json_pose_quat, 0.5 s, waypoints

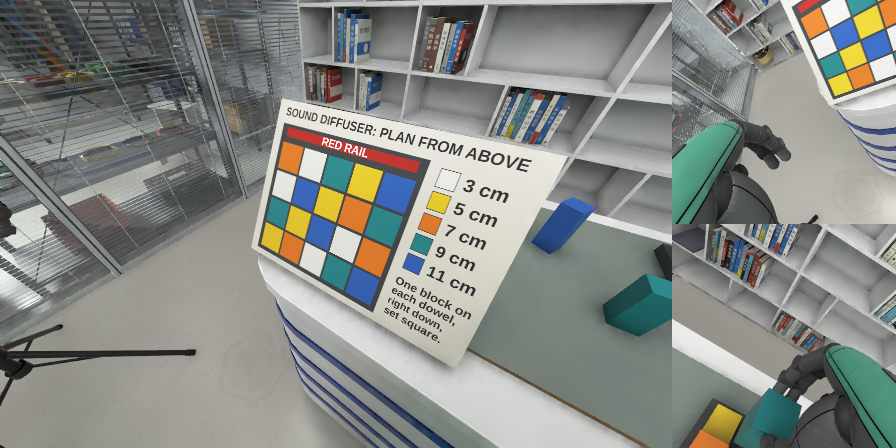R 515 -718 199, 8 17 -98, 84 -53 -2, 35, tips 16 20 124, 24 70 125, 6 70 125, -10 43 56, -22 42 51. L 364 313 253, 0 -1 -100, -98 20 0, 62, tips 15 -8 124, 24 -86 125, 6 -86 125, -10 -40 66, -21 -39 60. Base. Head 0 22. Camera 242 0 392, 75 0 -66, 0 -100 0
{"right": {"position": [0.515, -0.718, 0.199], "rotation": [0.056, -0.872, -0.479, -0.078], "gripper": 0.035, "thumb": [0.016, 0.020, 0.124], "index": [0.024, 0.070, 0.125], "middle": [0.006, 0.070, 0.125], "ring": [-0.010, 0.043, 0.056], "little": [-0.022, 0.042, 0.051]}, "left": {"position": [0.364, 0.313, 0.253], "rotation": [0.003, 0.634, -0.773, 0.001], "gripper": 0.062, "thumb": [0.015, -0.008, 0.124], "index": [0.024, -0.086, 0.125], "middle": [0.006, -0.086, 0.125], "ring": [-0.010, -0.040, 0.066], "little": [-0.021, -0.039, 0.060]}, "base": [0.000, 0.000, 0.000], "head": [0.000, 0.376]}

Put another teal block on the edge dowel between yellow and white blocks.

{"right": {"position": [0.515, -0.716, 0.145], "rotation": [0.051, -0.877, -0.471, -0.081], "gripper": 0.020, "thumb": [0.017, 0.039, 0.120], "index": [0.023, 0.062, 0.123], "middle": [0.006, 0.060, 0.122], "ring": [-0.010, 0.042, 0.056]}, "left": {"position": [0.365, 0.313, 0.253], "rotation": [0.004, 0.635, -0.772, -0.002], "index": [0.023, -0.086, 0.125], "little": [-0.021, -0.039, 0.059]}}
